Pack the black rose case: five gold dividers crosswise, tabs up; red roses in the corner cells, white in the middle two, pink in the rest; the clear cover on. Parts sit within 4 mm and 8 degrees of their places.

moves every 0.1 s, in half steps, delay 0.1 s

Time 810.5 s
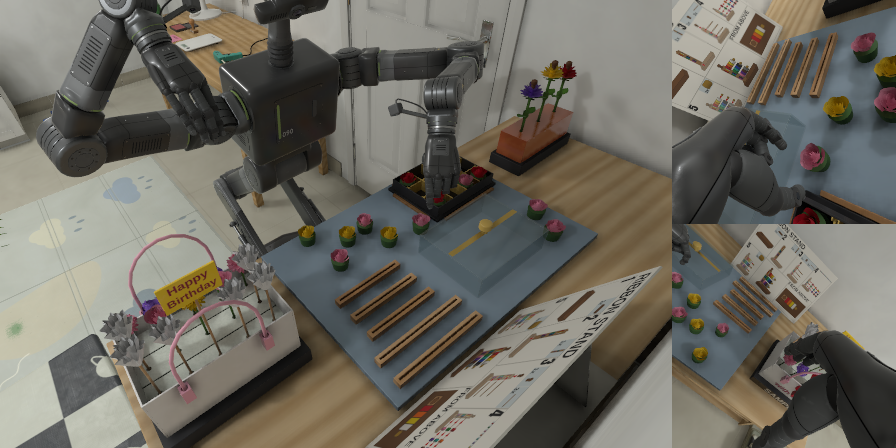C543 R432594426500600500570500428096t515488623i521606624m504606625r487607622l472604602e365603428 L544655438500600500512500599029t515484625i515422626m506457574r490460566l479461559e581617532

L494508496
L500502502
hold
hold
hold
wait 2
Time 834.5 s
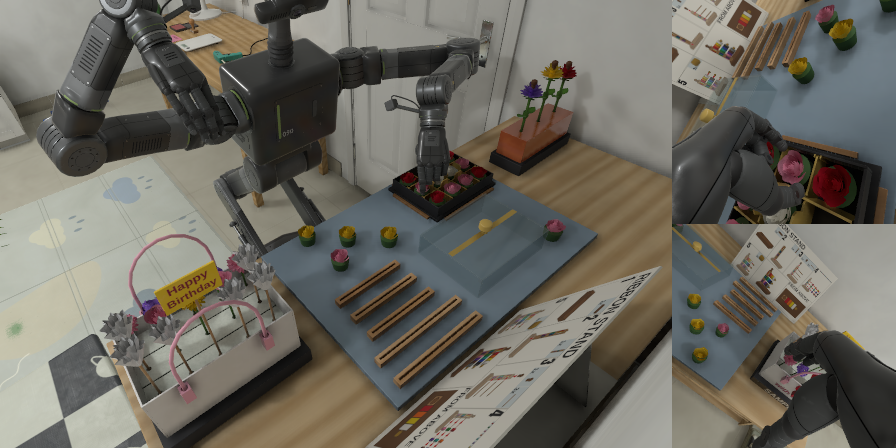C543 R432594426500600500570500428096t515488623i521606624m504606625r487607622l472604602e365603428 L546664463500600500512500599026t515482624i515424626m506457574r490460566l479461559e585623557

L500466502
L502456500
L508456497
L531466484500496500500
L559476469500494500500t500502500i500498500
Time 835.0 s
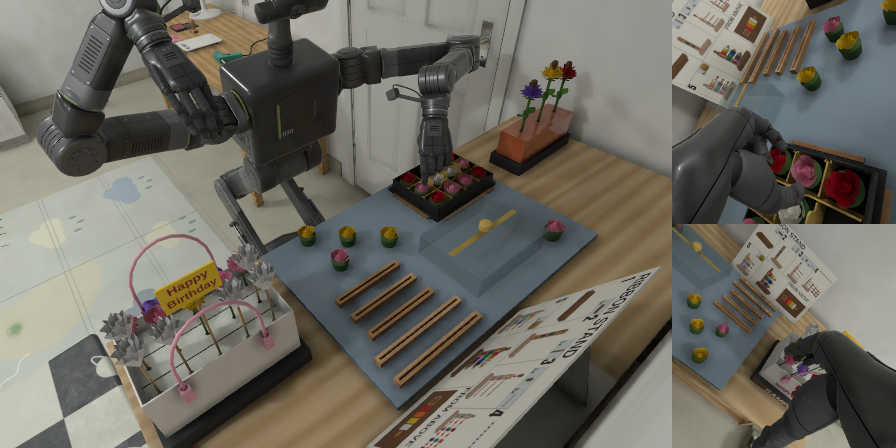C543 R432594426500600500570500428096t515488623i521606624m504606625r487607622l472604602e365603428 L547656463500600500512500599026t515482624i515424626m506457574r490460566l479461559e585620556

L584488455500490500500
L601494448500490500500e498496474
L607498444498488500500
L609498443498488500500
L607500444498488500500
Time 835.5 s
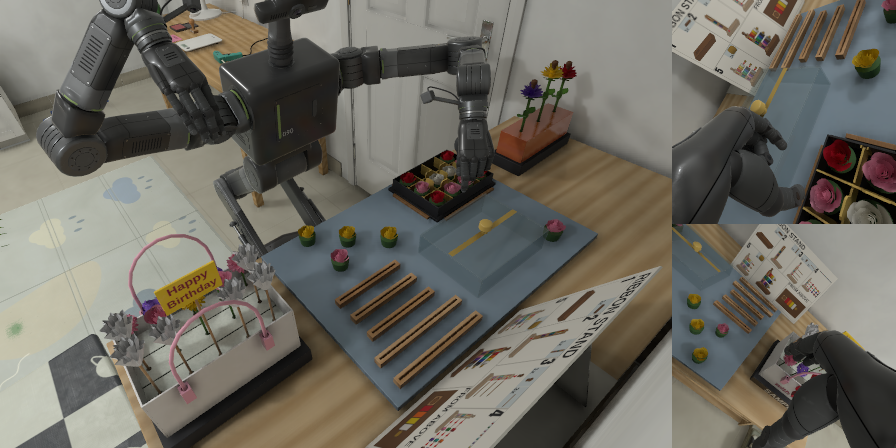C543 R432594426500600500570500428096t515488623i521606624m504606625r487607622l472604602e365603428 L572654449499600500503500600029t515484624i515422626m506457574r490460566l479461559e584620549

L607498444500488498500
L607498444500488498500
L605498442498488498500e484496430
L605498444498488498500e478492424
L601496446498488498500
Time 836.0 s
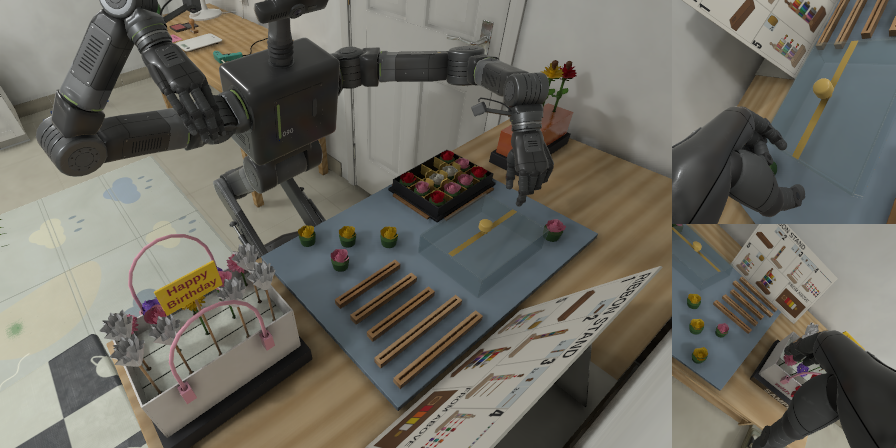C543 R432593426500600500570500428096t515488623i521606624m504606625r487607622l472604602e365603428 L598654434499600500493500600029t515484624i515422626m506457574r490460566l479461559e581620533

L588502453498490498500
L572506460498492498500
L548514476500494498500
L527514488500496498500
L510510497
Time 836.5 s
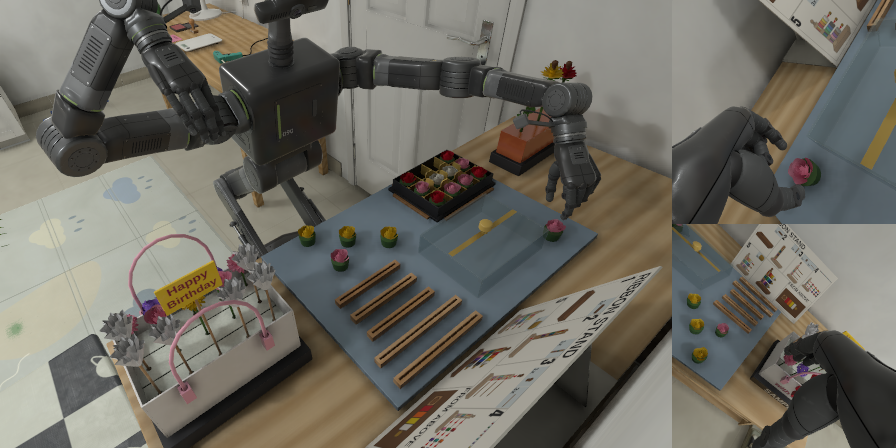C543 R432594426500600500570500428096t515488623i521606624m504606625r487607622l472604602e365603428 L614657426500600500487500599029t515484624i515422626m506457574r490460566l479461559e573620515

hold
hold
L500498502
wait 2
L500508500
L502520498
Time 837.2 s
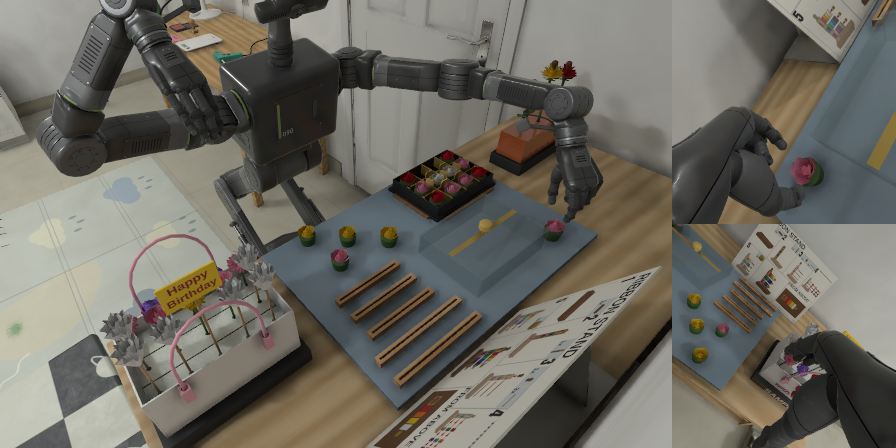C543 R432594426500600500570500428096t515488623i521606624m504606625r487607622l472604602e365603428 L614658425500600500486500599029t515484624i515422626m506457574r490460566l479461559e572620514

L502532496
L502538498t500496500i500503500
L500532502t500494500i500505500
L500522504i500505500
L500510504t500495500i500505500
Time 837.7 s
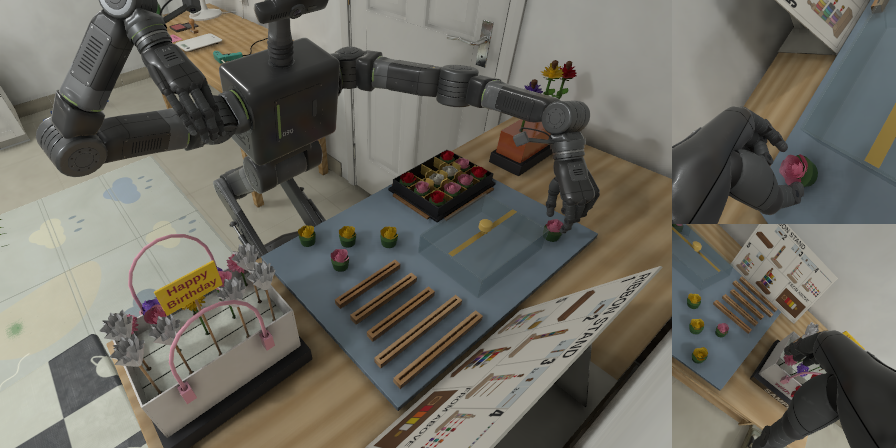C543 R432594426500600500570500428096t515488623i521606624m504606625r487607622l472604602e365603428 L615666424500600500486500599022t515479625i515427626m506457574r490460566l479461559e572624514

Lt500496500i500505500
Lt500496500i500505500
Lt500496500i500506500
Lt500497499i500504499m500500499r500500499
Lm500500497r500500498l500500498
Lt500497499r500500497
Lt500495499i500504499m500500497l500500497
Lm500500498r500499498
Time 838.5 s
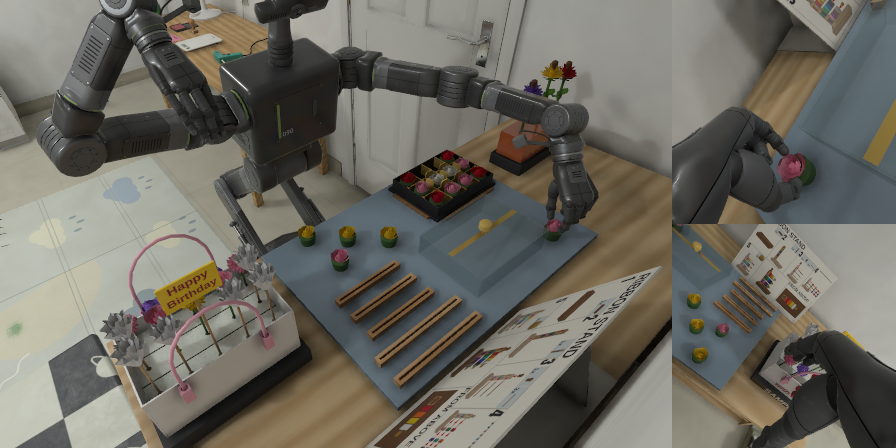C543 R432594426500600500570500428096t515488623i521606624m504606625r487607622l472604602e365603428 L615666424500600500486500599017t515476624i515431625m506457572r490460564l478461558e572625514

L500488502
L500474502
L498450504
L495428508
L484418519500502500500
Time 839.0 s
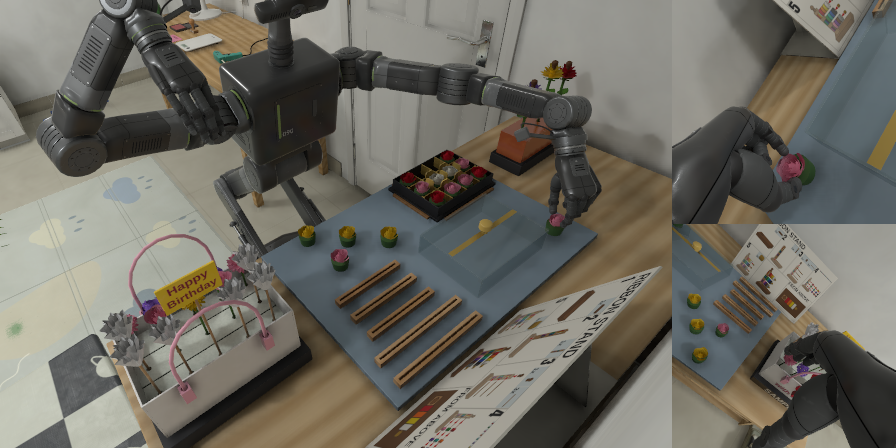C543 R432594426500600500570500428096t515488623i521606624m504606625r487607622l472604602e365603428 L615660424500600500486500599016t515475624i515431625m506457570r490459562l478461556e572622513

L469426538498504500500e533468563
L451448560500506500500
L437474579500508502500
L427488586500510502500
L422496590500510502500
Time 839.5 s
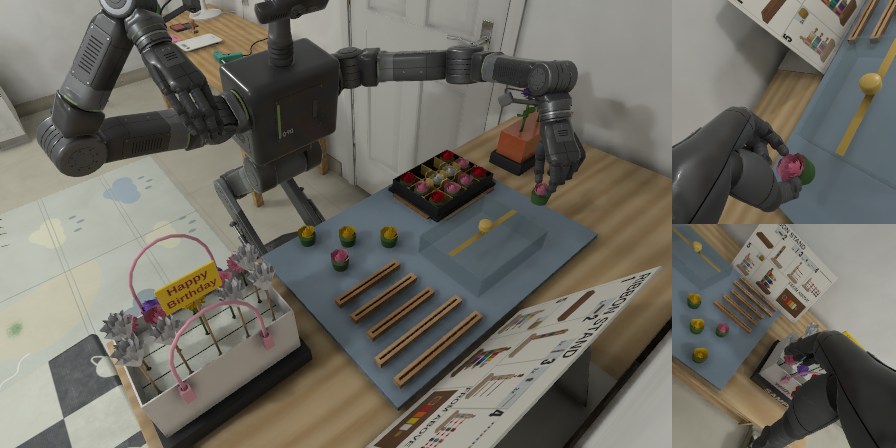C543 R432594426500600500570500428096t515488623i521606624m504606625r487607622l472604602e365603428 L603647439501600499492501600016t515475624i515431625m506457570r490459562l478461556e582617536

L420498590500512502500e520506604
L420500592502512502500e512502599
L420500592502510502500
L420500592502510502500
L422498590500510502500
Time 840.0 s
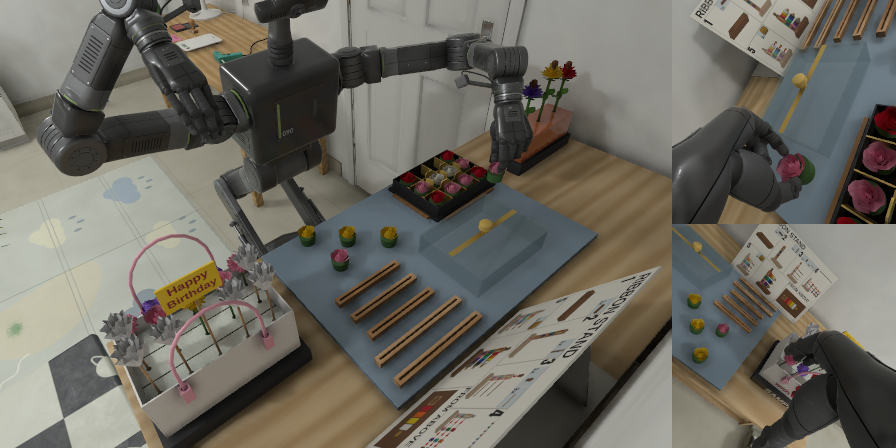C543 R432594426500600500570500428096t515488623i521606624m504606625r487607622l472604602e365603428 L583647461501600500500500600016t515475624i515432625m506457570r490459562l478461556e585619560

L422498590500512502500
L420500590500512502500
L423500588502510502500
L429502583502510502500
L440504569502508502500e483500561
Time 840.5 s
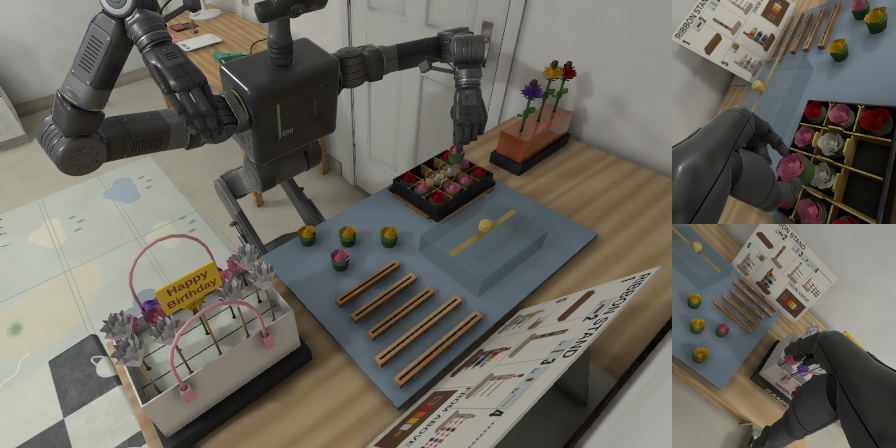C543 R432594426500600500570500428096t515488623i521606624m504606625r487607622l472604602e365603428 L567647480500600499508501600016t515475624i515432625m506457570r490459562l478461556e583621576

L456508551500506500500
L471510532500504500500
L484510519
L493506507502502502500
hold
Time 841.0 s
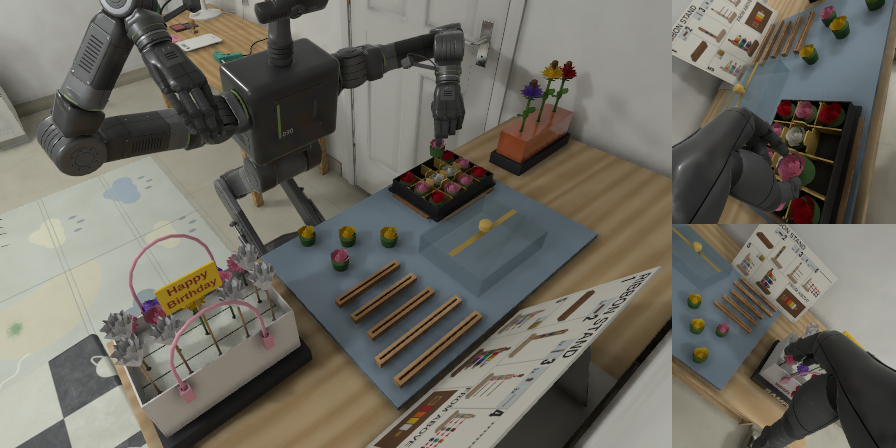C543 R432593427500600500570500428096t515488623i521606624m504606625r487607622l472604602e365603428 L558649490500600500512500599016t515475624i515432625m506457570r490459562l478461556e579622587

hold
hold
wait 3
L500500498
hold
hold
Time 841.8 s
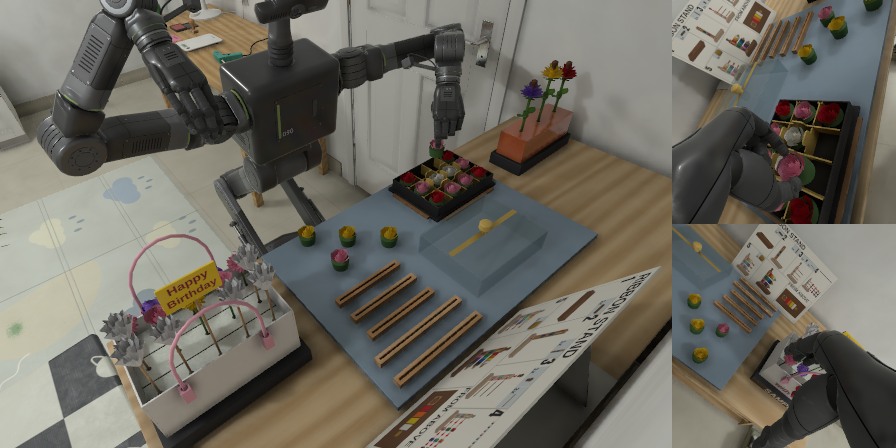C543 R432593427500600500570500428096t515488623i521606624m504606625r487607622l472604602e365603428 L558650490500600500512500599016t515475624i515432625m506457570r490459562l478461556e580622587

hold
L498508502
L498522502
L498540502
L498550500
L498548500
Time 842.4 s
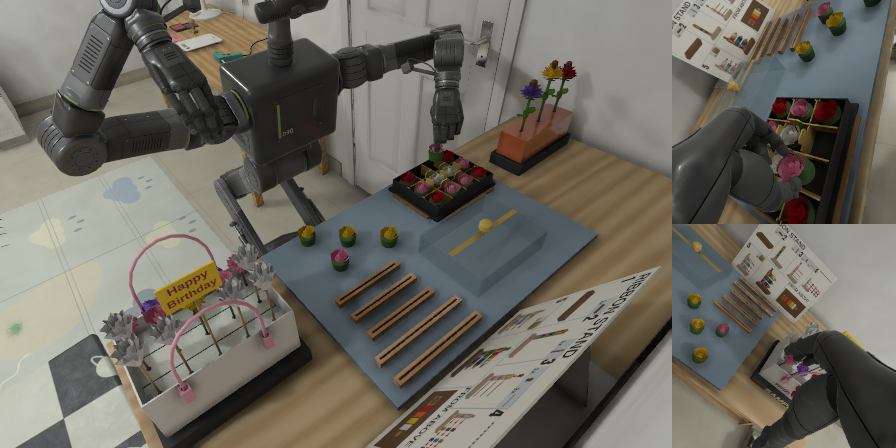C543 R432593427500600500570500428096t515488623i521606624m504606625r487607622l472604602e365603428 L558655489500600500512500599015t515475624i515432625m506457570r490459562l478461556e579623588

L500540500
L500530502
L500522502t500497500i500503500m500500499
Lt500499500i500501500
L500504500t500501500i500499500m500500501
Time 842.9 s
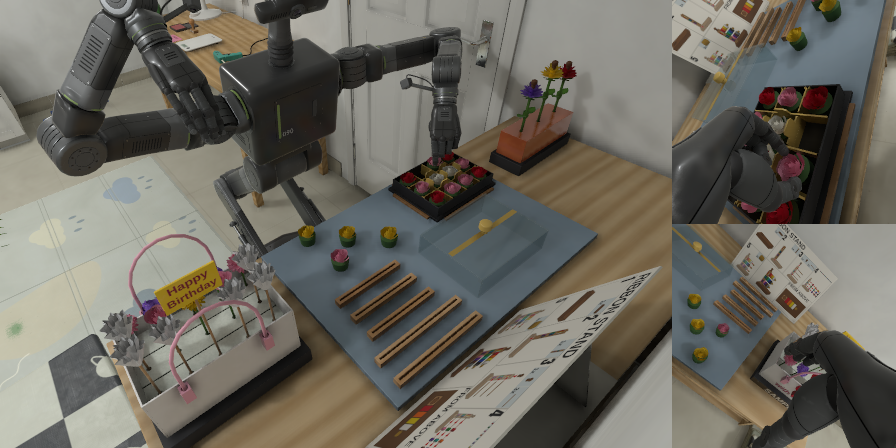C543 R432593427500600500570500428096t515488623i521606624m504606625r487607622l472604602e365603428 L558664490500600500512500599016t515475624i515432625m507457570r490459562l478461556e579625589

Lt500502500i500499500m500500501
Lt500502500i500498500
Lt500503500i500497500
Lt500504500i500495500r500500501l500500501
Lt500504500m500500502r500500502l500500502
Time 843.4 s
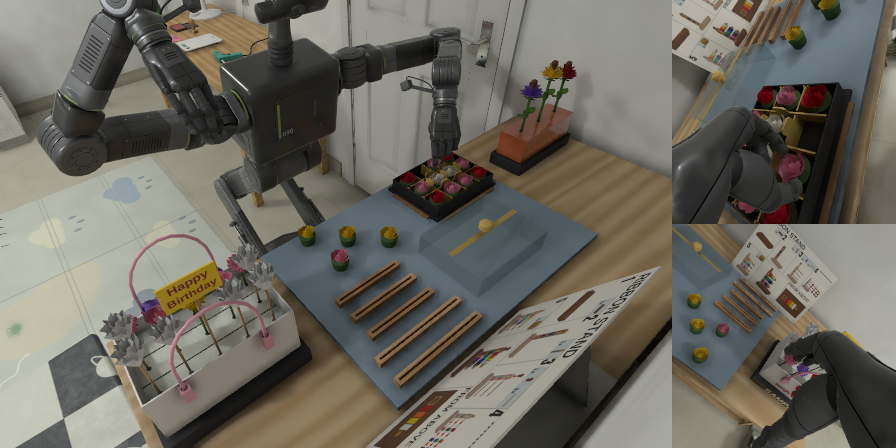C543 R432593427500600500570500428096t515488623i521606624m504606625r487607622l472604602e365603428 L558664489500600500512500599019t515477624i515429626m507457570r490459562l478461556e579625589

Lm500500503
Li500499500r500500502l501500502
Lm500500502
hold
Lr500501501l500500501
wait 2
L500482500
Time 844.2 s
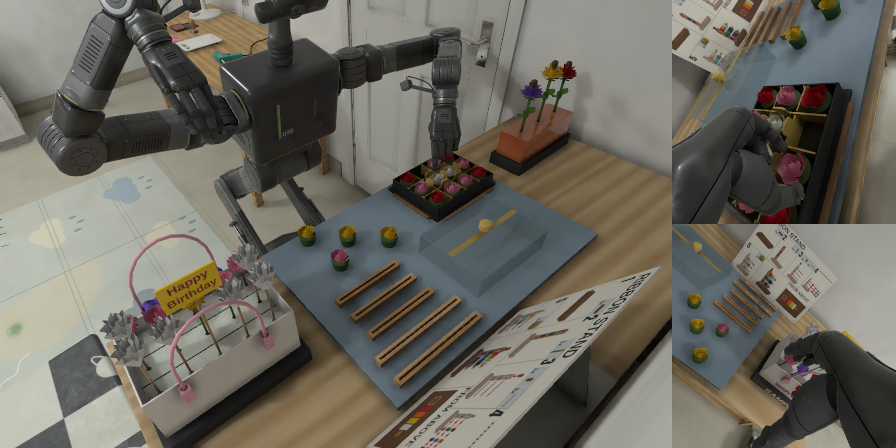C543 R432593427500600500570500428096t515488623i521606624m504606625r487607622l472604602e365603428 L558664489500600500512500599025t514481624i515425626m507457574r490460566l478461559e579625589

L500466500
L496454498
L491458491
L476466472
L458478448t500503500i500498500e522480430
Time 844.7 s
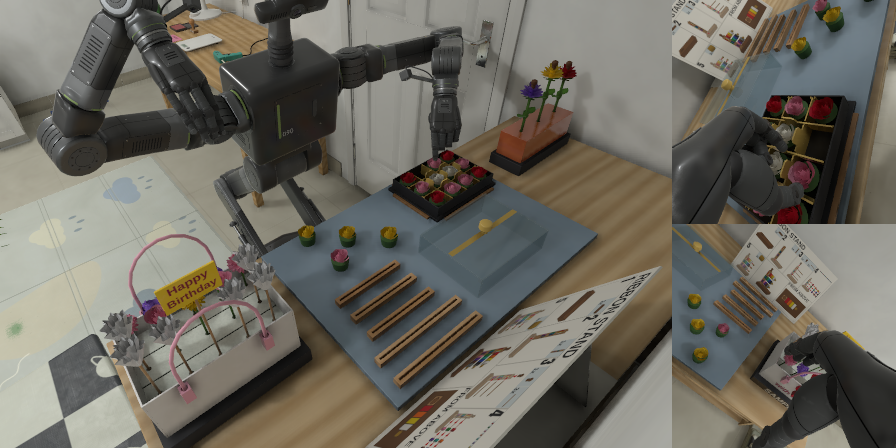C543 R432593427500600500570500428096t515488623i521606624m504606625r487607622l472604602e365603428 L557656488500600500512500599025t514481624i515425626m507457574r490460566l478461559e580624587

L440488425i500497500
L427494410
L421498405t501501500i500499500
L421498405
L421498405e493480367
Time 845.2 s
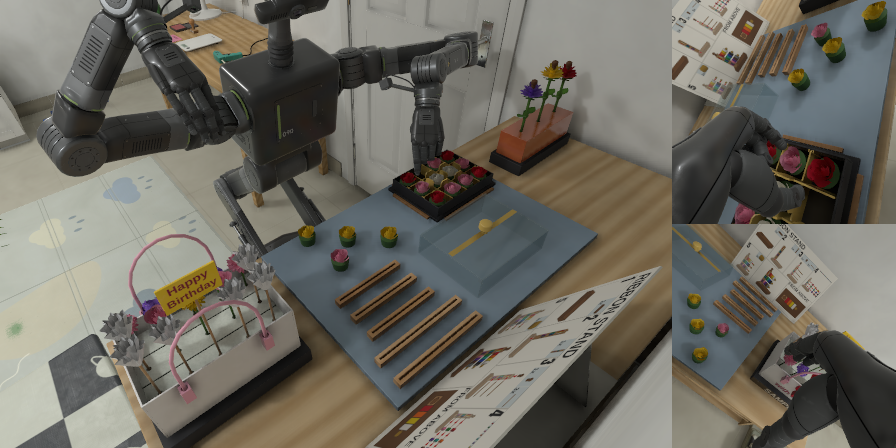C543 R432594426500600500570500428096t515488623i521606624m504606625r487607622l472604602e366603428 L539654466500600501512499599029t515484624i515422626m507457574r490460566l478461559e585619555

L423498407e482480372
L423498407e472480375
L423498407
L423498407
L423498407
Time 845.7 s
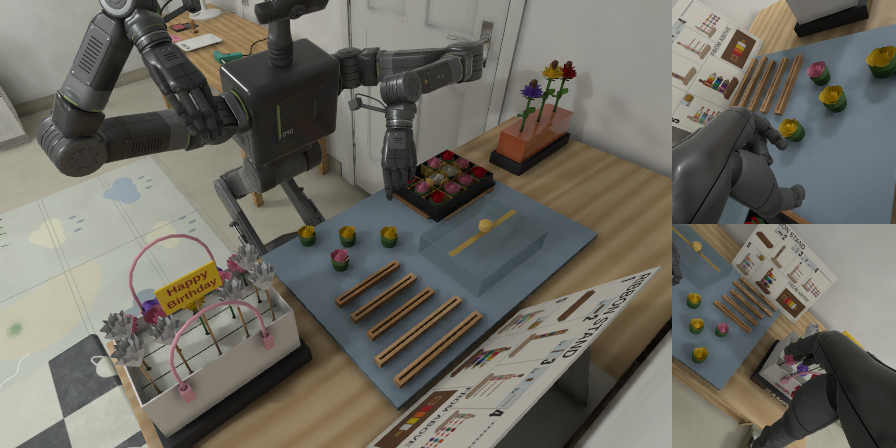C543 R432594426500600500570500428096t515488623i521606624m504606625r487607622l472604602e366603428 L520654442500600501512499599029t515484624i515422626m507457574r490460566l478461559e577615524

L423498407
L421498407e430488400
L423498409
L427498412
L438502423
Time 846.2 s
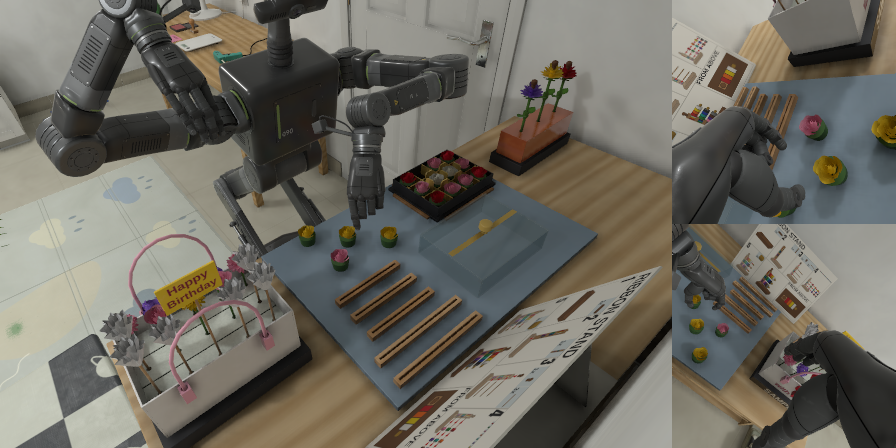C543 R432594426500600500570500428096t515488623i521606624m504606625r487607622l472604602e365603428 L500654419500600501512499599029t515484624i515422626m507457574r490460566l478461559e559613499

L451506438
L467510459
L482514480
L495510494
L500502500
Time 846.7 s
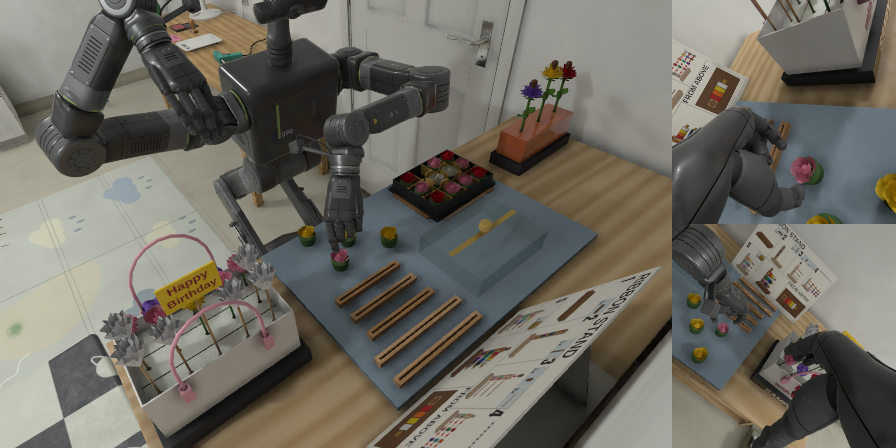C543 R432594426500600500570500428096t515488623i521606624m504606625r487607622l472604602e366603428 L492657409500600501512499599029t515484624i515422626m507457574r490460566l478461559e550615491

L500496502498500500500
hold
hold
L502498502
L502500502
L502508500
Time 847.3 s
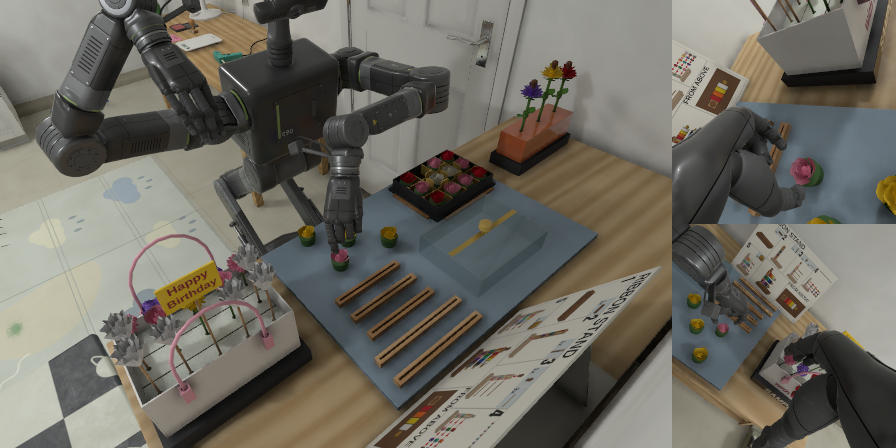C543 R432594426500600500570500428096t515488623i521606624m504606625r487607622l472604602e365603428 L492657409500600500512500599029t515484624i515422626m507457574r490460566l478461559e550615491

L502518498
L502530498e498512496
L502538498t500497500i500503500e498514496
L500534500t500495500i500505500
L500522502t500495500i500505500
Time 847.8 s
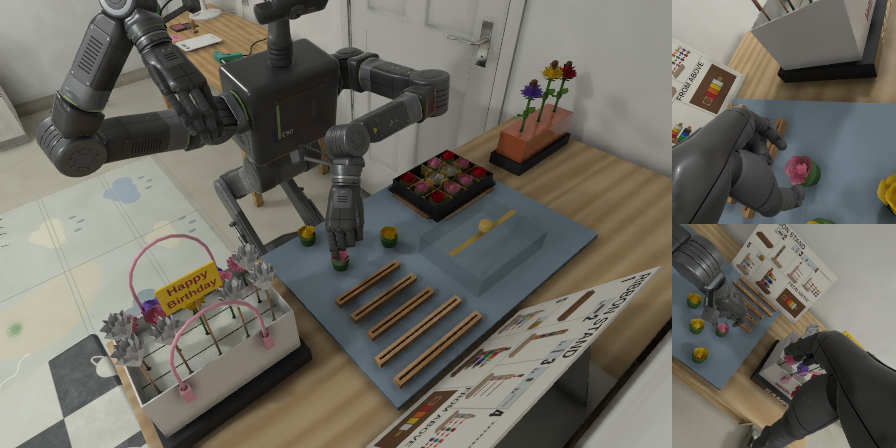C543 R432594426500600500570500428096t515488623i521606624m504606625r487607622l472604602e366603427 L493664408500600500512500599027t515483624i515424626m507457574r490460566l478461559e550618491

L500510504t500496500i500506500
Lt500496500i500506500
Lt500496500i500506500
Lt500496500i500506500
Lt500499499i501503499
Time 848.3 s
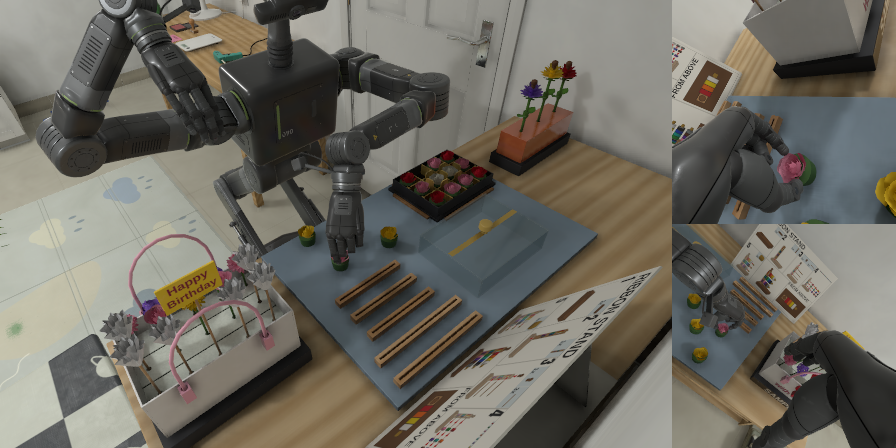C543 R432594426500600500570500428096t515488623i521606624m504606625r487607622l472604602e366603427 L493666408500600500512500599018t515477625i515431626m507457574r490460566l478461559e550619491

Lt500497499i501504499m500500498r500500498l501500498
Lt500495499i501506499m500500497r500500497
Li500505499l500500497
Lm500500497r500499498
hold
hold
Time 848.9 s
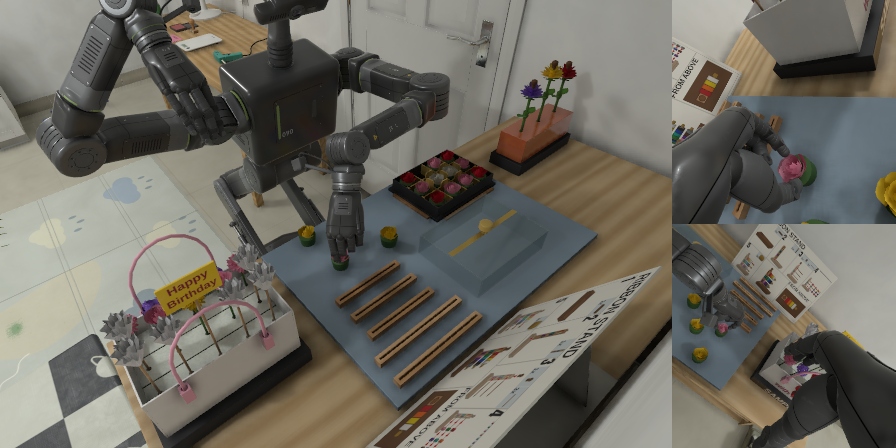C543 R432594426500600500570500428096t515488623i521606624m504606625r487607622l472604602e366603427 L493666408500600500512500599017t515477624i515433625m507457570r490459563l478461556e550619491

L500496504
hold
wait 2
L502480504
L502462504
L504436506
